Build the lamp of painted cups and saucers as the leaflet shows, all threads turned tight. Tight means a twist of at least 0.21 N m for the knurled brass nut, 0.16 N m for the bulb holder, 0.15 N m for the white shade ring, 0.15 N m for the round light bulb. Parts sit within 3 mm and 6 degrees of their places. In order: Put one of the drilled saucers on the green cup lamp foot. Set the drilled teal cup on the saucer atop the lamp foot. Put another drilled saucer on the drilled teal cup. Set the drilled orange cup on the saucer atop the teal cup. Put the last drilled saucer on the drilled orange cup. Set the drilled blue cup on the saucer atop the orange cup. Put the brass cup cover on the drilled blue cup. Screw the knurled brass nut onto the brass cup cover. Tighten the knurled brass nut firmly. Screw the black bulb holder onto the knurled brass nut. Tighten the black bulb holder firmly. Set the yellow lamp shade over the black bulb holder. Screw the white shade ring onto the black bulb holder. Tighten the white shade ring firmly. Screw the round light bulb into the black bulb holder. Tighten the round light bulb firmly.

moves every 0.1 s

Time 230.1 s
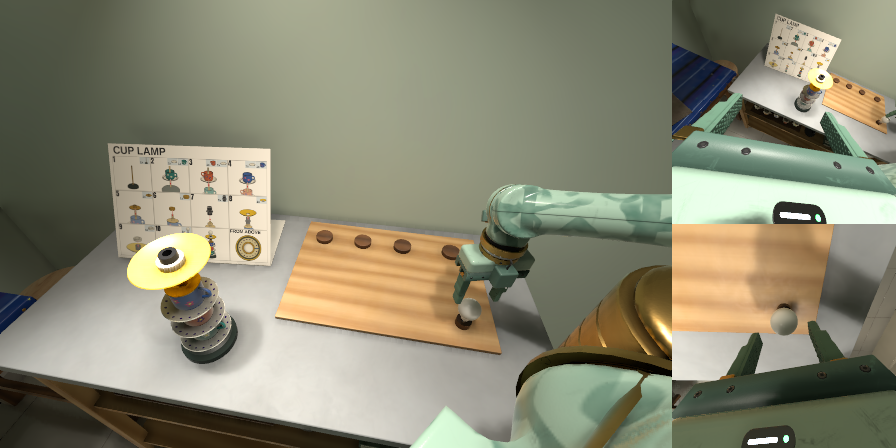C540 R565623339500600499599500511064e616542295 L392530247492552585600500510110e385548146 E461540

R501513500501493500500
hold
hold
hold
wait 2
R499500500
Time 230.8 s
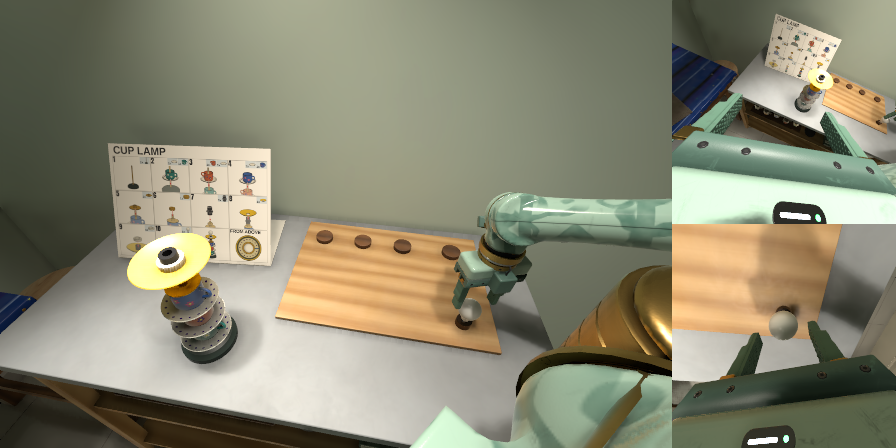C540 R565626339500600499599500515064e615542295 L392530247492552585600500510110e385548146 E461540

hold
hold
hold
R500507501
R500514501
R500516501
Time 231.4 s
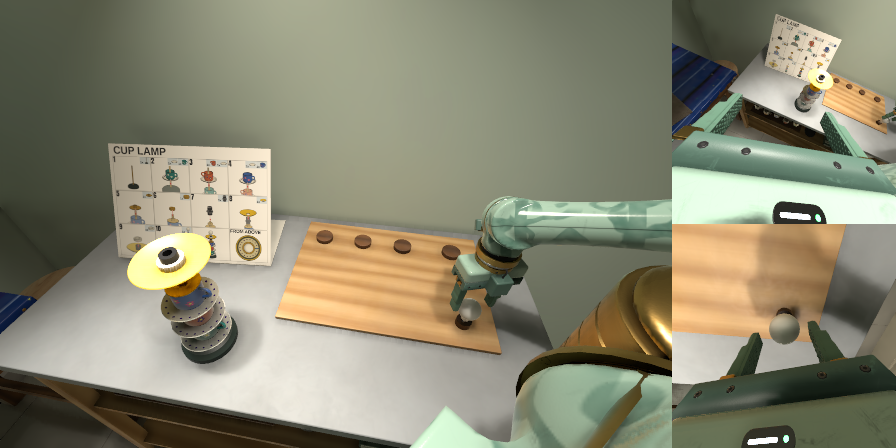C540 R564629339500600499599500515064e615542298 L392530247492552585600500510110e385548146 E461540

R500514500
R500511499
R500507500
R500504500
hold
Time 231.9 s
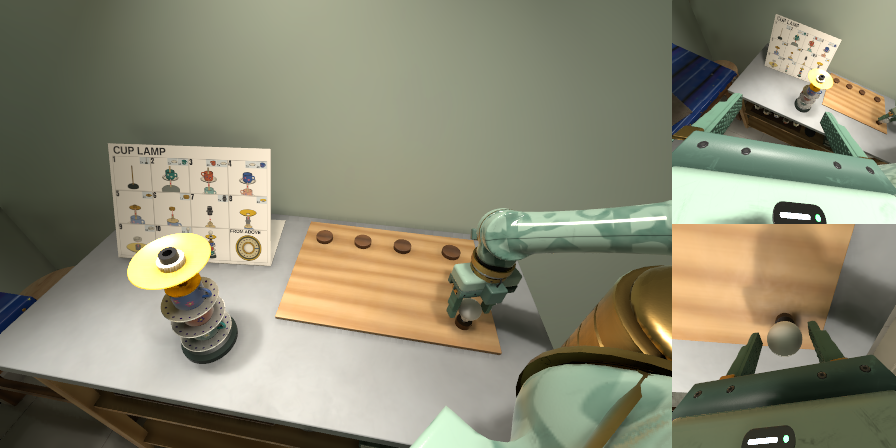C540 R564634339500600499599500515064e613542300 L392530247492552585600500510110e385548146 E461540

hold
R500499500500500500460
R500499500500500500460
R500499500500500500460
R500500500500500500490
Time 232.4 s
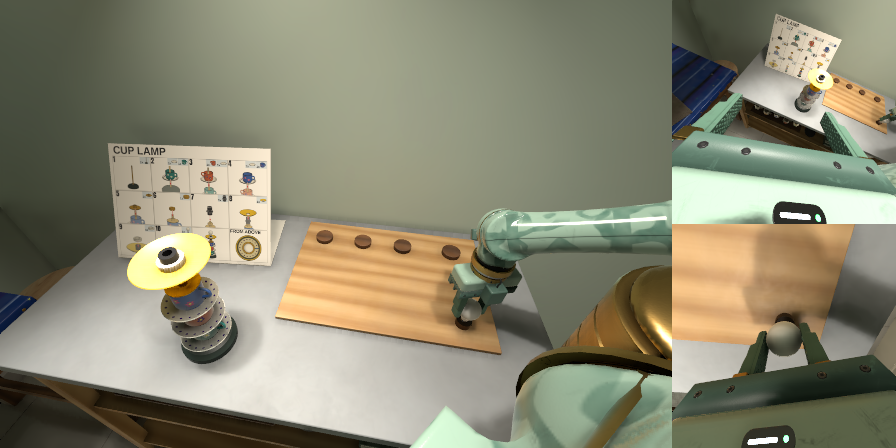C540 R564634339500600499599500515043e613542300 L392530247492552585600500510110e385548146 E461540

R500500500500500500490
R501500500500500500490
hold
R500499499
hold
R500500500
hold
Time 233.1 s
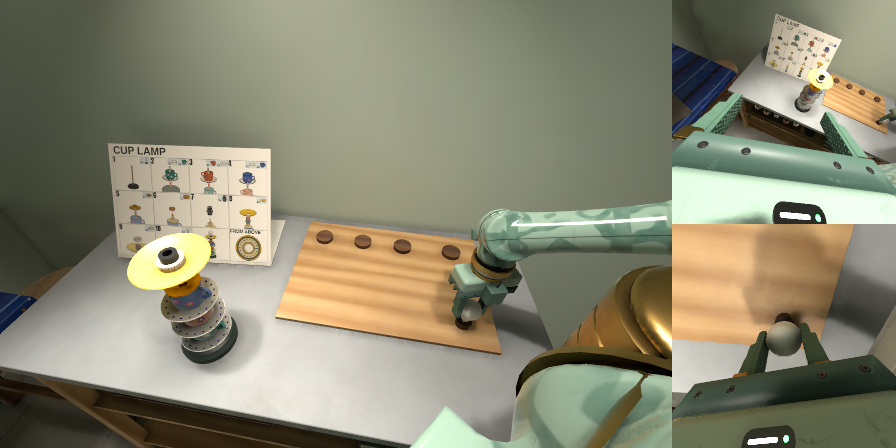C540 R564634339501600499599500515042e613542300 L392530247492552585600500510110e385548146 E461540

hold
hold
R500485500500497500500e504503491
R498471499500494500500
R491463498500489500500
R481461498500484500500
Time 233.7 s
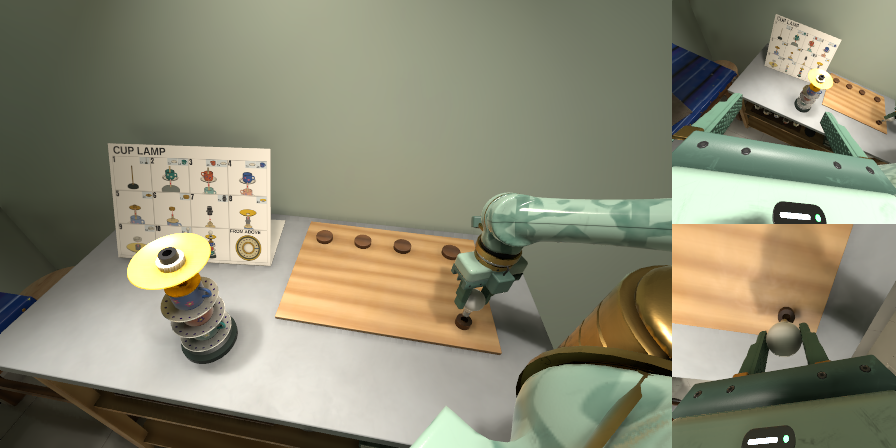C540 R562624339500600500597500524042e615542297 L392530247492552585600500510110e385548146 E461540

R467466499499482500500
R457472499499482499500
R452476498500482499500
R450478497500481500500
R451478497499481501500
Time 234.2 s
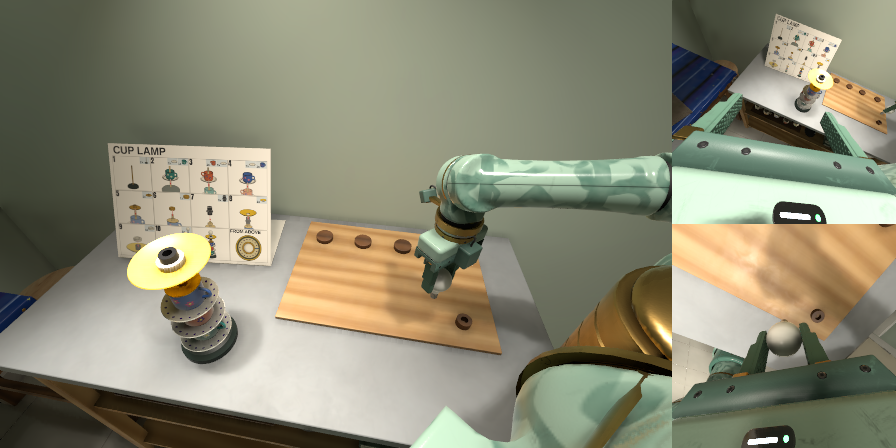C540 R540608338501600500583499556042e606540312 L392530247492552585600500510110e385548146 E461540

R451477498499482501500
R451477498500482501500
R451478498500482500500e459490536
R451478498500482500500e457488532
R451477498500482501500e456487527
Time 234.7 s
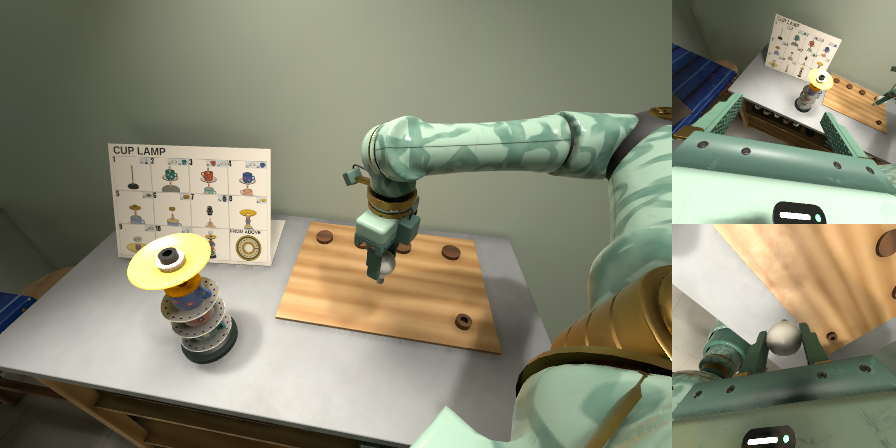C540 R515597337501600499561500579042e584537332 L391530247492552585600500510110e385548146 E461540

R451478497500482501500
R451478498500483501500
R451478498500482500500
R451477498500482501500
R452477498500482501500
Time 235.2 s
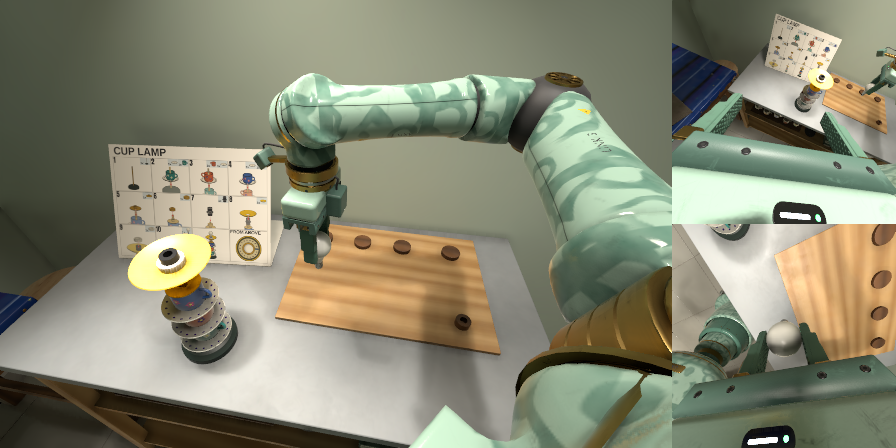C540 R485584336501600499527501596042e557531342 L391531247492552585600500510110e385548146 E461540

R452477498500482501500
R451478498500482501500
R451478498501482501500
R451478498501482501500
R451480498501483501500
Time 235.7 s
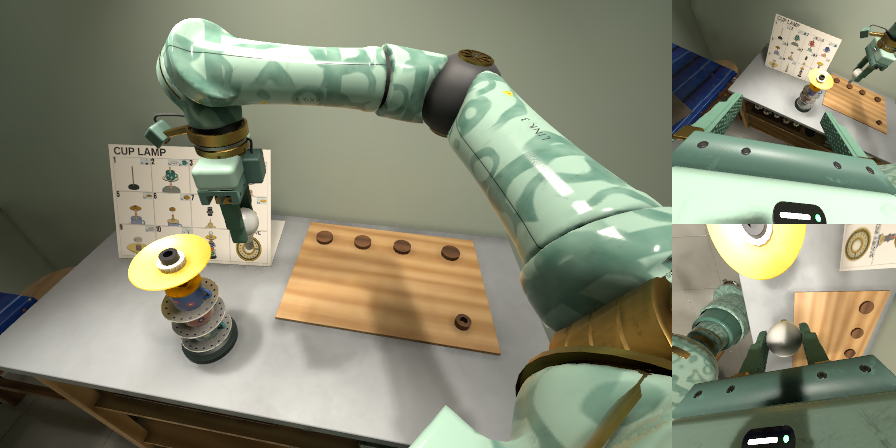C540 R460573334501600499496501600042e529525341 L391531247492552585600500510110e385548146 E461540

R450486498500483501500
R451494499500483501500e451500483
R460501500501487501500
R472504500501491501500
R487503500
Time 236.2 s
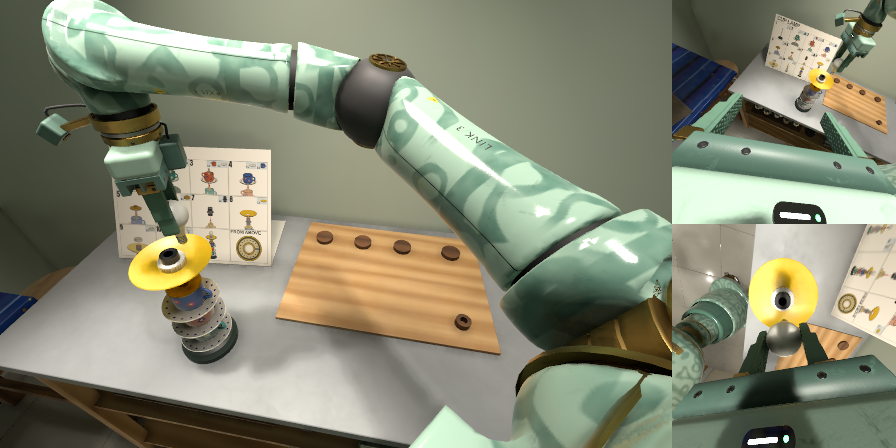C540 R434569333502600499466502594042e505526333 L391531247492552585600500510110e385548146 E461540

R497501501
hold
hold
hold
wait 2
R502500500
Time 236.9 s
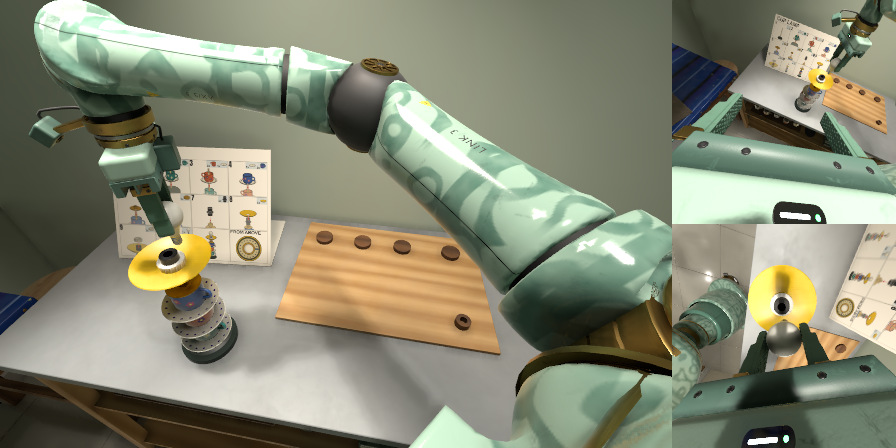C540 R433570333501600499465501594042e504526332 L391531247492552585600500510110e385549146 E461540

hold
hold
R500499500
hold
R497500499
R490502497
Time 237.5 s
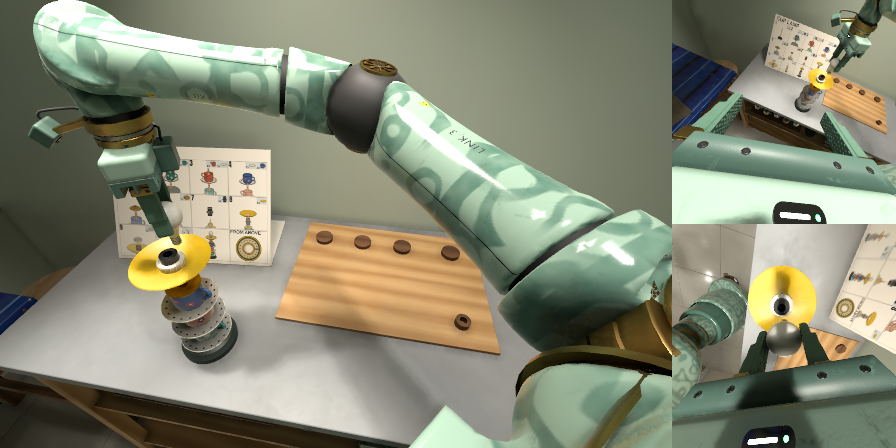C540 R432570333501600499465501594042e504526332 L391531247492552585600500510110e385549146 E461540

R487504496
R489507496
R494507497
R498505499
R500504500
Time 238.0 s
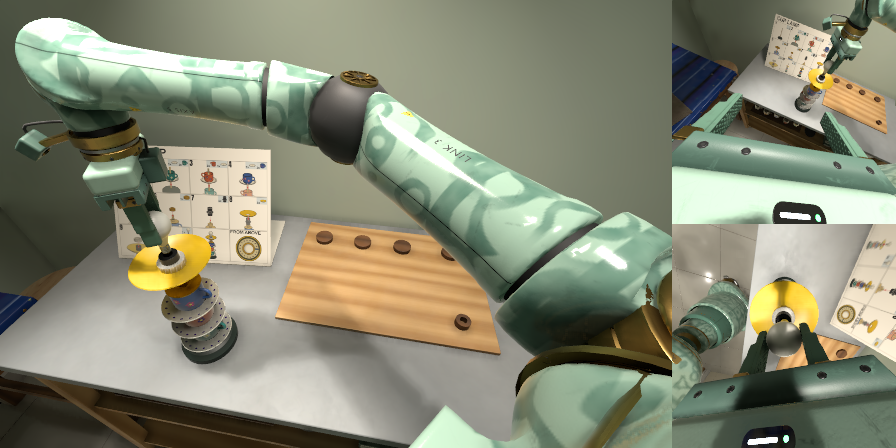C540 R428573331501600499465501594042e499528329 L391531247492552585600500510110e385549146 E461540

R501505500
R501506500
R501506500
R500505500
hold
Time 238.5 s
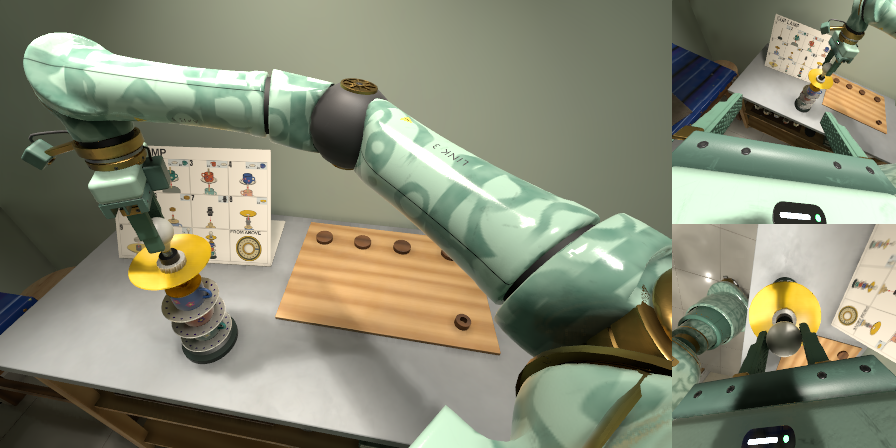C540 R428576331501600499465501594042e500530330 L391531247492552585600500510110e385549146 E461540

hold
hold
R501501501500523500500
R501501501500546500500
R501501501500554500500
R501501501500555499500e501482497
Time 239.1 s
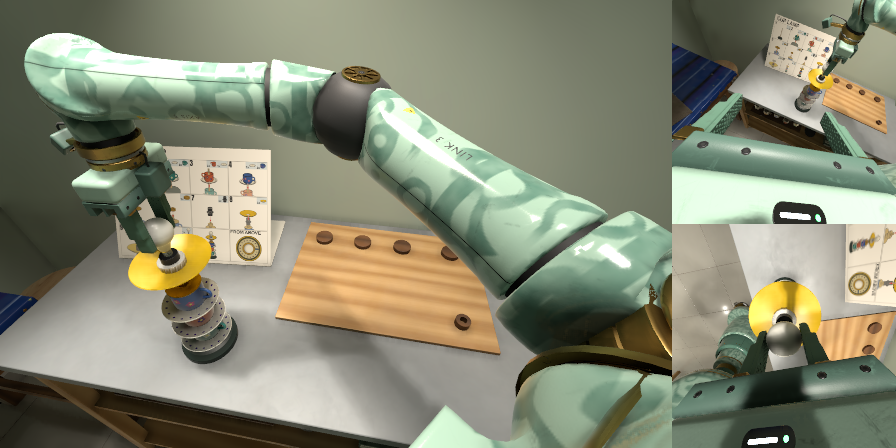C540 R428576331500600500519500598042e501527330 L391531247492552585600500510110e385549146 E461540

R501500501499555499500
R501500501499554499500
R501500501500554500500
R501500500500555500500e501484495 Le500500499
R501500500500555499500
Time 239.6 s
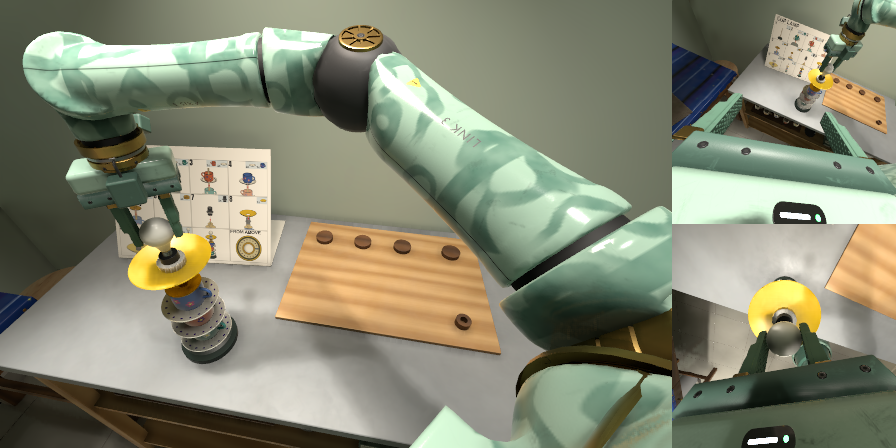C540 R428576332500600499595500532042e501517328 L391531247492552585600500510110e385548146 E461540

R501500500500554499500
R502500500500554500500
R502500500500554499500e499496498
R501500500499554499500e499501500
R501500499499554499500e499503501
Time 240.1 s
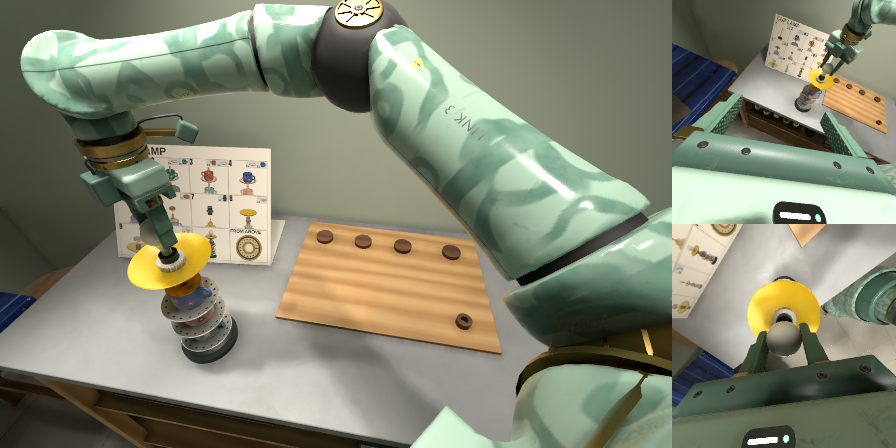C540 R429575332500600500575500434042e501513326 L392530247492552585600500510110e385548146 E461540

R501500499499555499500e501501500
R501500499499555499500e501501500
R501500499498554499500e500501500
R501500499498554500500e501499500
R501500499498555500500e498500500
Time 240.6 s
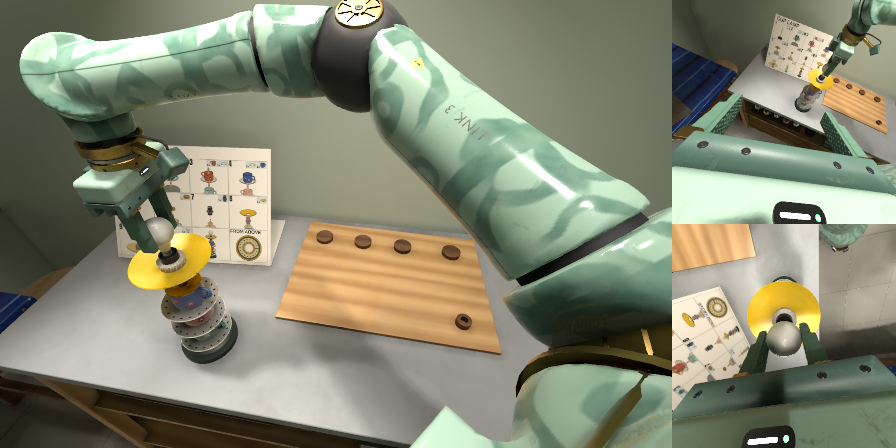C540 R429576331500600501491501400042e501513326 L392530247492552585600500510110e385548146 E461540

R500500499498555500500e499503501
R500500499498554500500e499503501
R500500499498554500500e499501500
R500500499499555501500e500500501
R500500500499555501500e502501502
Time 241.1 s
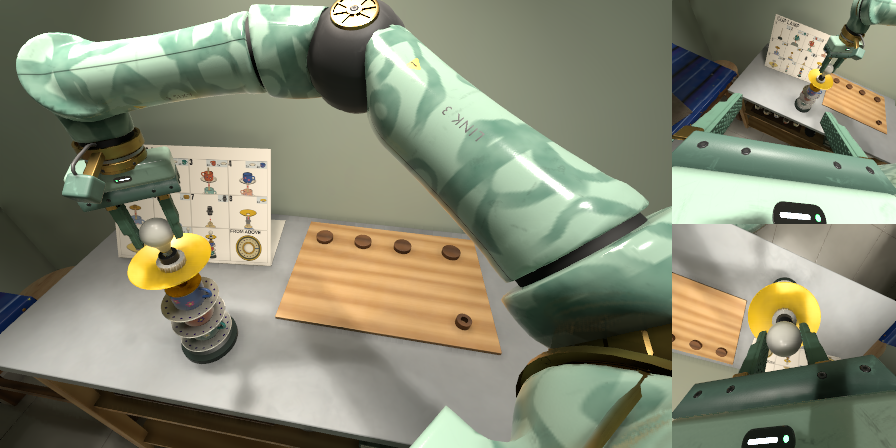C540 R429576331502600500409501458042e501513325 L391530247492552585600500510110e385548146 E461540

R500500500499554501500e500502502
R500500500499550501500
R500500500500532501500
R500500500500511500512
hold
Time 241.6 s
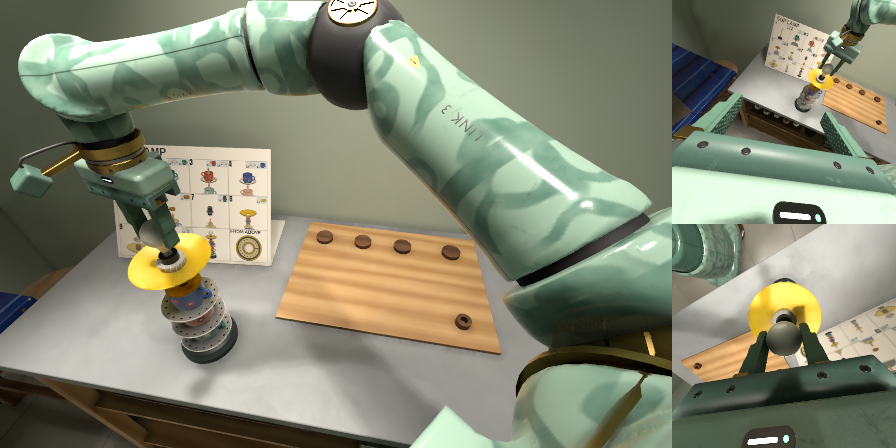C540 R429576331501600499407501536053e500512325 L391531247492552585600500510110e385548146 E461540

hold
R500499500501500501500
hold
hold
R501500500500477500500
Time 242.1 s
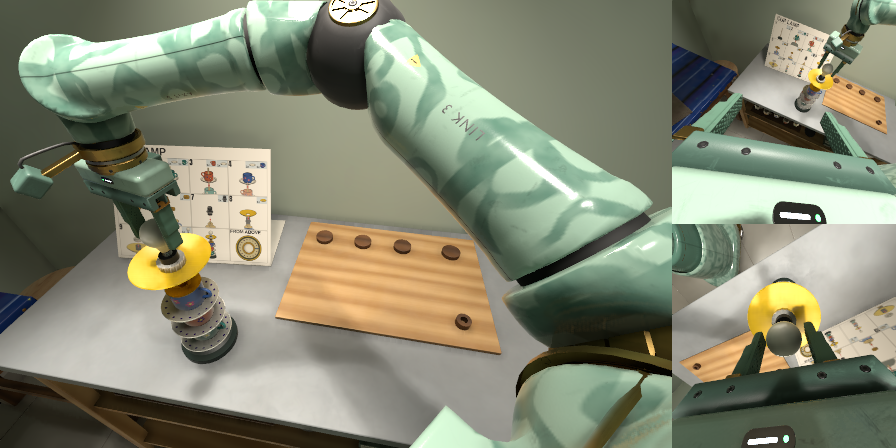C540 R428576331500600500407501536054e500512325 L391531247492552585600500510110e385548146 E461540

R501499500500453500500
R501499500500446500500
R500500500500446501500
R500500500500446501500
R501499500500446500500
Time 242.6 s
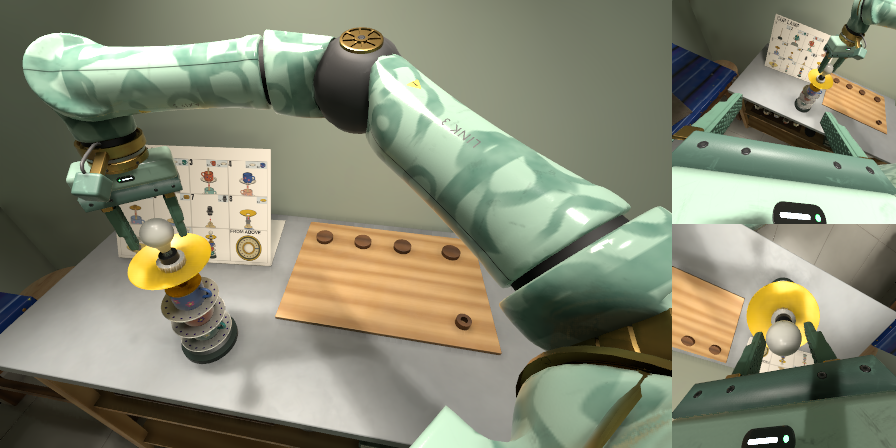C540 R428576331500600499418500443054e501520329 L391531247492552585600500510110e385548146 E461540

R501499500501445500500
R501500500501445501500
R501500500500446500500
R501500500500446500500
R500500500500446501500
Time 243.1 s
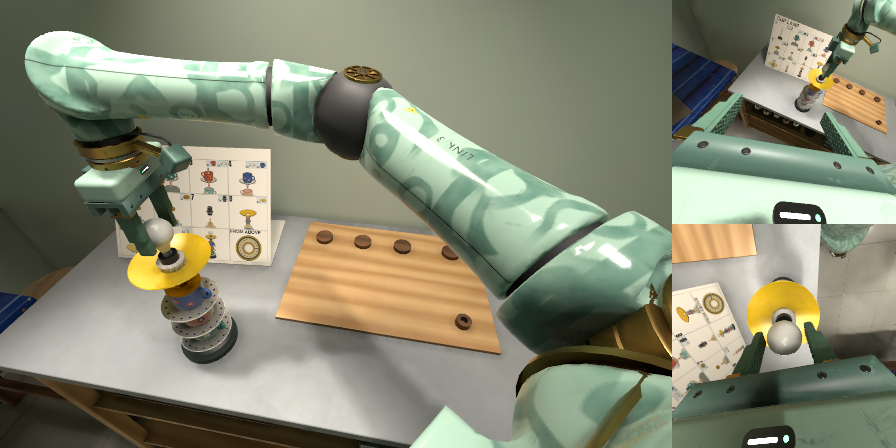C540 R429576331501600499508499400054e501528330 L391531247492552585600500510110e385548146 E461540

R500500500501446501500
R501500500501446500500
R501500500501446500500
R500500500500446501500
R500500499500445500500
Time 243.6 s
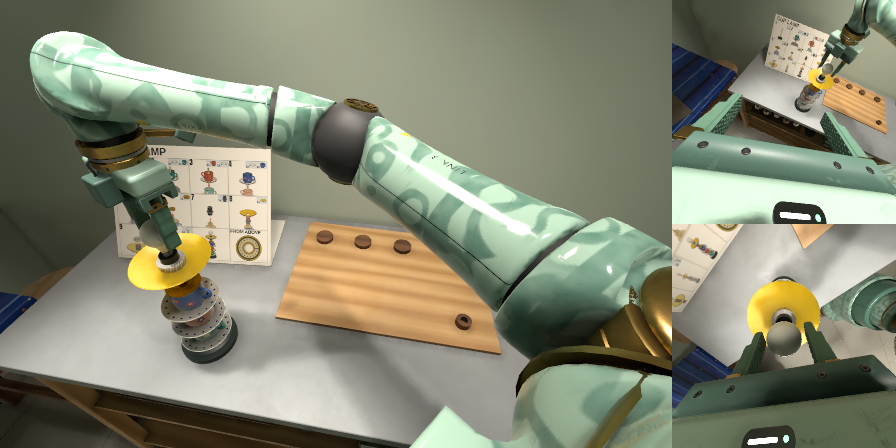C540 R429576331500600499585499448054e500536330 L391531247492552585600500510110e385548146 E461540

R500500499501445500500
R500500500501446501500
R501500500500446501500
R501500500500446500500e497508498
R500499500500446500500e498503498
